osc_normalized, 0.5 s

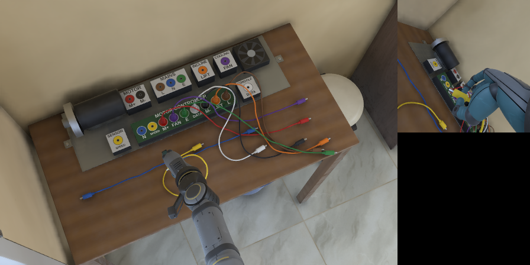R 536 -27 164, 27 -12 -96, 95 18 25, 2, tips 15 28 90, 16 48 91, 6 38 53. Base. Camera 153 65 1424, 32 -14 -94, -41 -91 -1

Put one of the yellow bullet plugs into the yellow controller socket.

[0.463, -0.094, -0.049, -0.541, -0.050, -0.006, 1.00, 0.004, 0.016, -0.013, 0.002, -0.014, -0.011, 0.000, 0.000, 0.000, 0.000, 0.000, 0.000]
